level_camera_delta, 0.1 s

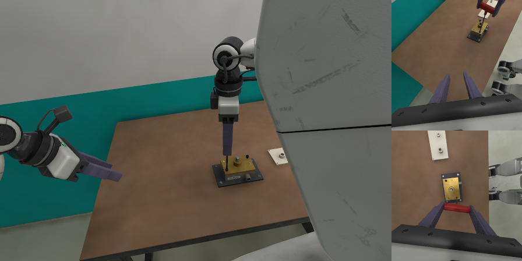R 62 407 466, 0 100 1, -11 1 -99, 77. L -260 404 368, 36 84 40, 74 0 -67, 42. Base. Camera 586, -5 61 79, 100 8 0

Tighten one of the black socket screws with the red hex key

R500499500500501500490 B500500500
